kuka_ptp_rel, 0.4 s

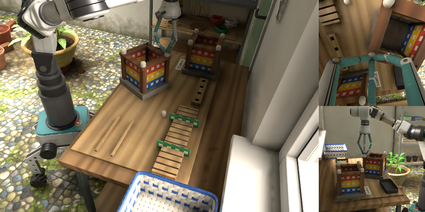R joints -37 130 54 92 -65 88 106, 563 -261 981, 1 0 -100, -29 96 0, 4, tips 0 -10 200, 9 5 200, -5 2 196. Torso joints 216. Base. Camera 329 -1150 1481, 17 73 -67, 98 -19 5

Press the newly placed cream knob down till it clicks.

PTP_REL {A1 -1.10, A2 -0.06, A3 1.06, A4 -0.49, A5 -0.50, A6 0.34, A7 -0.02}
GRIP(12.4)
SET_middle({middle_x -3.8, middle_y 2.7, middle_z 2.3})
